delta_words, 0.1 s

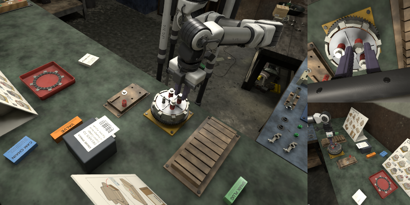R 129 492 490, 0 100 0, 69 0 -73, 21. Base. Camera 610, 5 74 67, 100 -7 0

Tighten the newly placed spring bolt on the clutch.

R right 0 ccw 6 open 5 B500500500
